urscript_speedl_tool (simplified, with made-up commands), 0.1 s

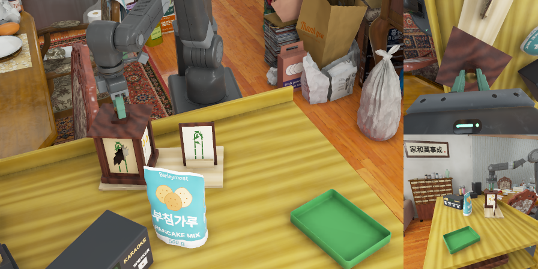R -285 815 1211, 0 100 1, 38 1 -92, 25. Camera 1906, -5 60 80, 100 8 0

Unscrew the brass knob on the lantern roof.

speedl(in_tool([0.000, 0.000, 0.000, 0.02, -0.01, -2.27]), a=5)
rq_move(210)
